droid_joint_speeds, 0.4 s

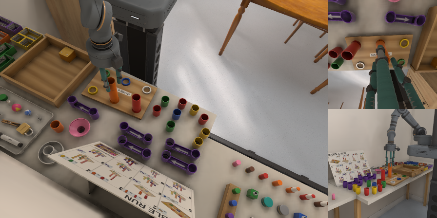R joints 48 -95 37 131 -4 13 4, 362 92 149, 0 0 -100, 64 -77 0, 49. Torso joints 861. Base. Camera 747 394 791, -49 -9 -87, -36 93 11

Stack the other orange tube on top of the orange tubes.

[-0.09, 0.24, -0.46, -0.02, -0.13, 0.56, -0.32, 0.62, -0.001, 0.000, 0.000, 0.000]
